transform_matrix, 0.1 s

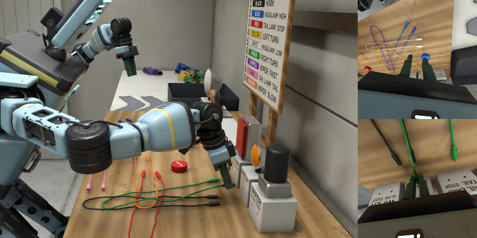R 664 -349 50, 35 1 -94, 0 100 1, 10. L 369 392 217, 22 -14 -97, 51 86 -1, 26. Base. Camera 445 -1268 519, 8 95 -30, 100 -8 3
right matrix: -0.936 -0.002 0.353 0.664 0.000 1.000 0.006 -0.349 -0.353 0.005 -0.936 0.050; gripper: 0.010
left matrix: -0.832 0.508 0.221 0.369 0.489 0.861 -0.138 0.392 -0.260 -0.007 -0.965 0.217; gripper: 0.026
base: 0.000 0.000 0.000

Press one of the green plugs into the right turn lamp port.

right matrix: -0.936 -0.002 0.353 0.666 0.000 1.000 0.006 -0.352 -0.353 0.005 -0.936 0.050; gripper: 0.000
left matrix: -0.832 0.508 0.221 0.369 0.489 0.861 -0.138 0.392 -0.260 -0.007 -0.966 0.217
